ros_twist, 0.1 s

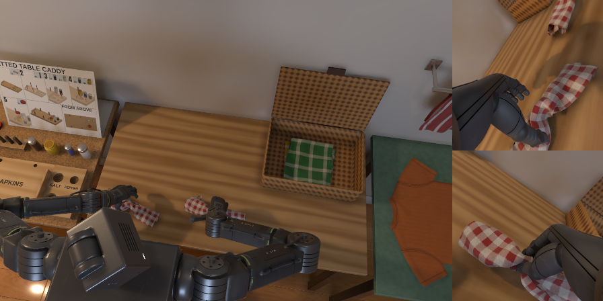R 379 -156 64, 2 17 -98, 99 -11 0, 0, tips 14 29 105, 18 42 106, 3 41 106, -11 39 102, -23 40 92. L 365 170 53, 0 0 -100, -80 60 0, 66, tips 13 0 104, 17 -79 106, 3 -79 105, -10 -79 102, -23 -79 90. Base. Camera -50 -260 1420, 45 6 -89, 14 -99 1

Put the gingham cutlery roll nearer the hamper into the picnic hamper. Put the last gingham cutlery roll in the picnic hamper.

right_twist: {linear: {x: 0.000, y: 0.000, z: 0.000}, angular: {x: 0.00, y: 0.00, z: 0.00}}
right_gripper: {position: 0.000}
right_thumb: {thumb_x: 0.000, thumb_y: 0.000, thumb_z: 0.000}
right_index: {index_x: 0.000, index_y: 0.000, index_z: 0.000}
right_middle: {middle_x: 0.000, middle_y: 0.000, middle_z: 0.000}
right_ring: {ring_x: 0.000, ring_y: 0.000, ring_z: 0.000}
right_little: {little_x: 0.000, little_y: 0.000, little_z: 0.000}
left_twist: {linear: {x: 0.005, y: 0.032, z: 0.042}, angular: {x: -0.01, y: 0.00, z: 0.19}}
left_gripper: {position: 0.066}
left_thumb: {thumb_x: 0.000, thumb_y: 0.000, thumb_z: 0.000}
left_index: {index_x: 0.000, index_y: 0.000, index_z: 0.000}
left_middle: {middle_x: 0.000, middle_y: 0.000, middle_z: 0.000}
left_ring: {ring_x: 0.000, ring_y: 0.000, ring_z: 0.000}
left_little: {little_x: 0.000, little_y: 0.000, little_z: 0.000}
cmd_vel: {linear: {x: 0.000, y: 0.000}, angular: {z: 0.00}}
